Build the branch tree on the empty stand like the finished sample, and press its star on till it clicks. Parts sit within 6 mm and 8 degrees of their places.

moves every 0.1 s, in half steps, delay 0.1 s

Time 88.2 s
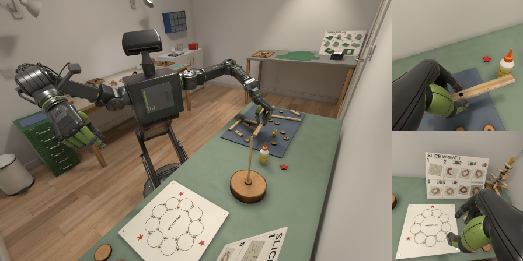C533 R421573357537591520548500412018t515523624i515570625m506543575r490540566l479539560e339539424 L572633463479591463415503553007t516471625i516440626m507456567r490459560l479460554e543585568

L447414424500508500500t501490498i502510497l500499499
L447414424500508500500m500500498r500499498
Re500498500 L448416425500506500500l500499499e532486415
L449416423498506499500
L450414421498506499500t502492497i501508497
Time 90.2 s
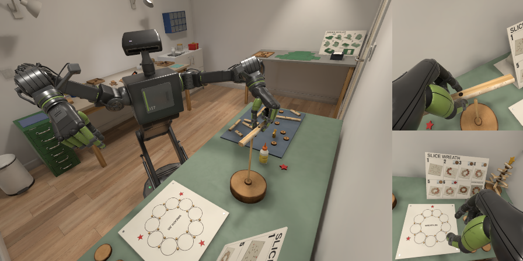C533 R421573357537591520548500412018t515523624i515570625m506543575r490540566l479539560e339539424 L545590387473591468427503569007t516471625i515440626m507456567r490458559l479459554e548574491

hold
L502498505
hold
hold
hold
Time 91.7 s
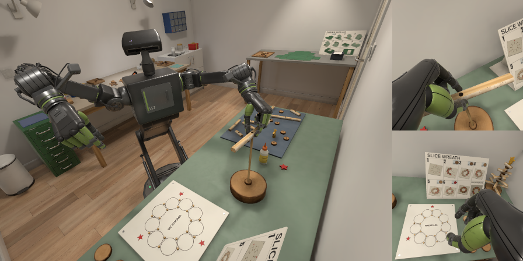C533 R421573357537591520548500412018t515523624i515570625m506543575r490540566l479539560e339539424 L539593384476590464429510570008t516471625i516441626m507456567r490459560l478460555e548575491

hold
hold
hold
hold
hold
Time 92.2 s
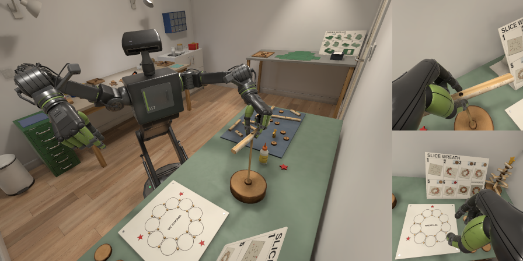C533 R421573357537591520548500412018t515523624i515570625m506543575r490540566l479539560e339539424 L539594384476590464429510570008t516471625i516441626m507456567r490459560l478460555e548576491

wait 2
L498512504
L498532504
L501558503
L501578503
L499588502e507538513
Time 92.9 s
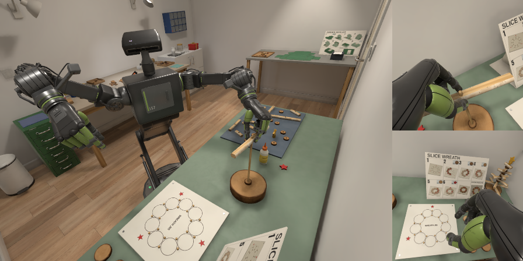C533 R421573357537591520548500412018t515523624i515570625m506543575r490540566l479539560e339539424 L539601384477590464429510570007t517471625i515440626m507456567r490459560l478460555e549579492

L499588502t499493499e505536507
L501586503e504536506
L499586502
L499588502
L500586500
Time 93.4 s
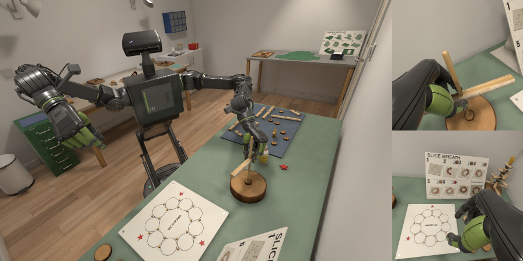C533 R421573357537591520548500412018t515523624i515570625m506543575r490540566l479539560e339539424 L539625384477590464430509570007t515471625i515440626m507456567r490459560l478460555e550590494

L501588503
L501584503e494536499
L499566502e494528499
L499544502e495520497
L501522503
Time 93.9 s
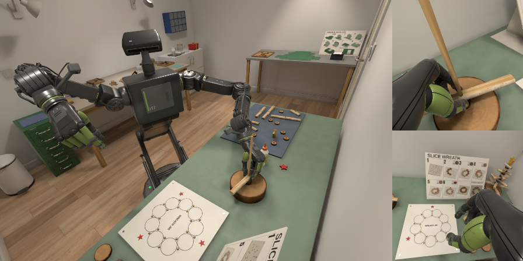C533 R421573357537591520548500412018t515523624i515570625m506543575r490540566l479539560e339539424 L539648384477590464430510570007t515471625i515440626m507456567r490459560l478460555e549600494

hold
hold
L499500502
hold
L501494503t501493498
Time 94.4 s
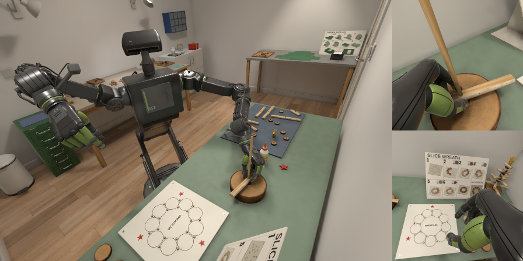C533 R421573357537591520548500412018t515523624i515570625m506543575r490540566l479539560e339539424 L539650384477590464430510570007t515471625i515440626m507456567r490459560l478460555e548601494

L501490503
L499490502497494501500
L499492502497490501500
hold
hold
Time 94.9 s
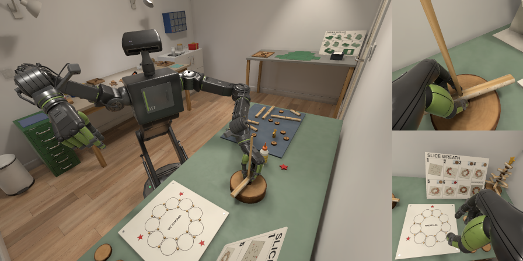C533 R421573357537591520548500412018t515523624i515570625m506543575r490540566l479539560e339539424 L539649384478590463427510568007t516471625i515440626m507456567r490459560l478460555e548601494

L499502502
L499508502
L501506503
hold
hold
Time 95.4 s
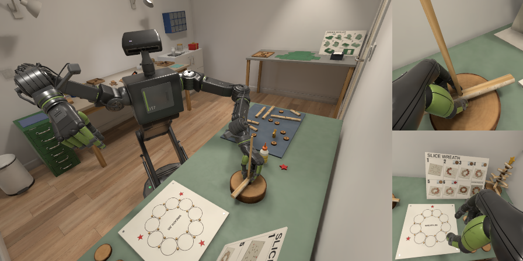C533 R421573357537591520548500412018t515523624i515570625m506543575r490540566l479539560e339539424 L539651384478590462426510567007t516471625i515440626m507456567r490459560l478460555e548602494

hold
hold
L499500502
hold
L502502501
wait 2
Lt500495499i501505498
Lt500498500i500502500
Lt500501500i500499500
L499500502t500503500i500497500
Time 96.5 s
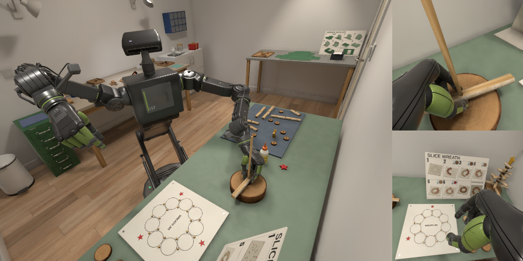C533 R421573357537591520548500412018t515523624i515570625m506543575r490540566l479539560e339539424 L539651384478590462426510567009t516472625i515440626m507456567r490459560l478460555e548602494

Lt500505500i499495500
Lt499509499i499488499m500500502r500500502l500500502
Li500491499m500501504l501501503
L501496503500500500500t499501499i500495499r500500503
Lt499497500m499501503l501501502
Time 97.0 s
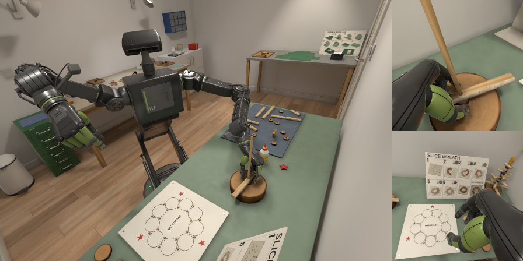C533 R421573357537591520548500412018t515523624i515570625m506543575r490540566l479539560e339539424 L539651384478590463426510567023t516481624i515429625m507456571r490459562l479461557e548602494

Lm499500503r500500502l500500502
L501496503t500498500i500501500r500500502
L504488506
L508478511r500501501
L513464518r500501501
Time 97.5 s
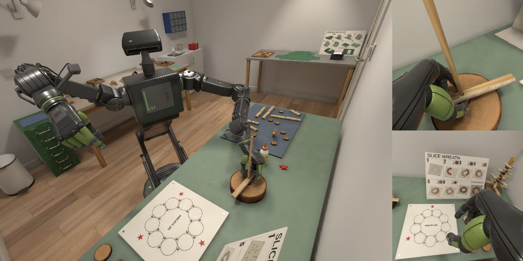C533 R421573357537591520548500412018t515523624i515570625m506543575r490540566l479539560e339539424 L539650385478590463426510567019t515477624i515429625m506457574r490459565l479461559e548602494

L516458522
L515462519
L511472514
L505484507
hold
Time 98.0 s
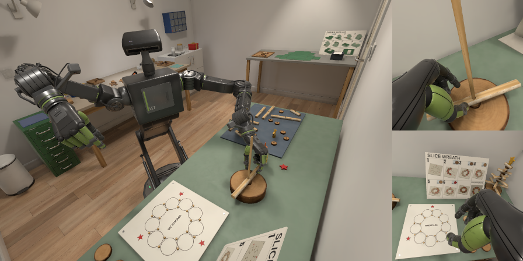C533 R421573357537591520548500412018t515523624i515570625m506543575r490540566l479539560e339539424 L543641389478590463426510567018t515477624i515429625m506457574r490460566l479461559e551598499

hold
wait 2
Lt500504501i500495501
Lt500514502i499484502
L501498503t500526501i500474501
Lt500528498i500475498
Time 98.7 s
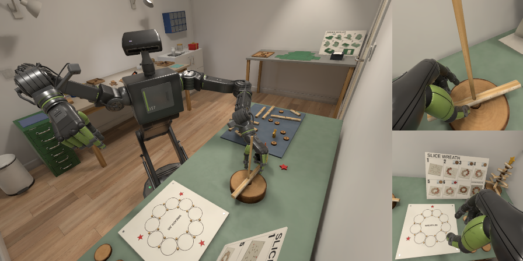C533 R421573357537591520548500412018t515523624i515570625m506543575r490540566l479539560e339539424 L543641389478590463426510567034t515486626i515417627m506457574r490460566l479461559e551598499

Lt500521496i501483496
hold
hold
hold
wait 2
L496498516500504500500t500484501i499511500e505490512
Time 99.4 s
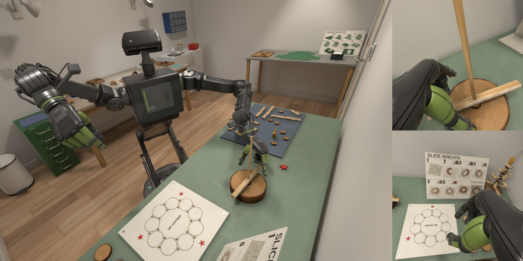C533 R421573357537591520548500412018t515523624i515570625m506543575r490540566l479539560e339539424 L543641389478590463426510567069t515513623i515399625m506457574r490460566l479461559e551598499

L492502534500510500500t500482499
L487504561501516503500t500485495i500510498
L485510584503524504500t500488488i500510487
L483508597501528503500t501489485i501511482
L481510600501530503500t501489489i501509486
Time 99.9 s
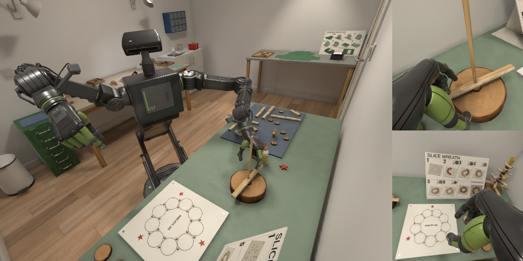C533 R421573357537591520548500412018t515523624i515570625m506543575r490540566l479539560e339539424 L541642401473590466434508575040t515491618i515415622m506457574r490460566l479461559e554596511

L484510602503530504500t501495494i501502494
L492510601503530504500t500497498i500503499
L501510601503532504500t500497499i500501499
L509512601504532504500t500494499i500504499m500500498r500500498l500500499
L521512600505532503500t500499500i500502500m501500500r500500499l501500500
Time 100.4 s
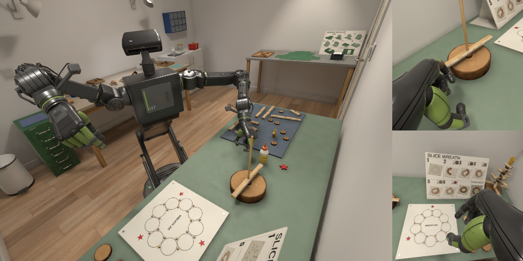C533 R421573357537591520548500412018t515523624i515570625m506543575r490540566l479539560e339539424 L537645428463590477457506590025t516481606i516424607m506457574r490460566l479461559e555593536

L529512598504532502500t500497499i500505499m500500498r500500498l500500499
L538510593503530504500t500502500i500501500m500500501r500500501l500500501
L544510591503530504500t500502501i500499501
L545508588503530504500t500503501
L544510582504528502500
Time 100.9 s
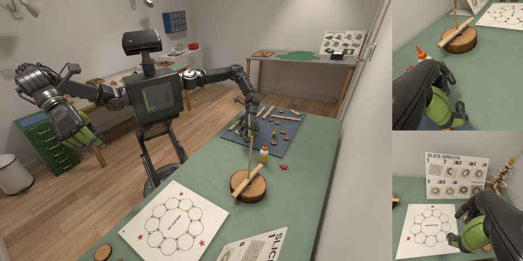C533 R421573357537591520548500412018t515523624i515570625m506543575r490540566l479539560e339539424 L545649454456589491483502599021t516479606i517427607m506457573r490460565l478461559e550590554

L536522563502524501500
L525532539502516501500
L512536515502510501500
L504534500
L499520497
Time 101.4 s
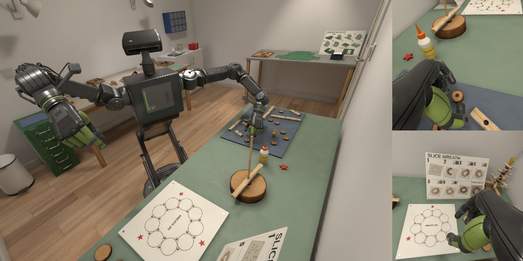C533 R421573357537591520548500412018t515523624i515570625m506543575r490540566l479539560e339539424 L554655468454589500501500600023t516480607i517426608m506457574r490460566l478461560e549589557

hold
hold
hold
L500498500
L500504496
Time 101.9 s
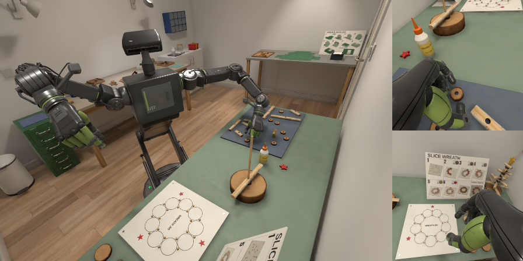C533 R421573357537591520548500412018t515523624i515570625m506543575r490540566l479539560e339539424 L554658468454589501502500600023t516480607i517426608m506457574r490460566l478461560e550590555

L500514491
L499522488
L499524488
L499524493
L499520497
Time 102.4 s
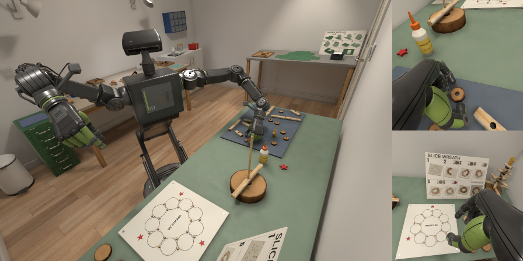C533 R421573357537591520548500412018t515523624i515570625m506543575r490540566l479539560e339539424 L554663466454589501502500600023t516480607i517426608m506457574r490460566l478461560e551592552

L499512502
hold
L497504501
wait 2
Lt500496500i500505500
hold
Lt500495500i500505500
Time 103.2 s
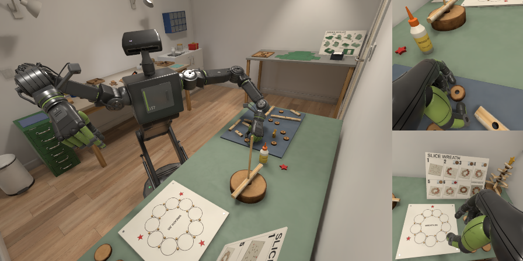C533 R421573357537591520548500412018t515523624i515570625m506543575r490540566l479539560e339539424 L554665465454589501502500600023t517480606i517427608m506457574r490460566l478461560e551593551

Li501505500
hold
Lt499497501i500505501
Lt499500501i500501500
Lt499500500m500500498r500500498l501500498
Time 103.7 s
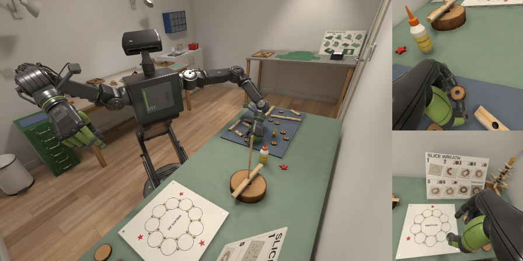C533 R421573357537591520548500412018t515523624i515570625m506543575r490540566l479539560e339539424 L554665465454589501502500600015t518476606i517435608m506457574r490460566l478461560e551593551

hold
Lt499498500i500502499m500500498r500500498
hold
Lm500500499r500499499l500499499
hold
L498494499
L498480499
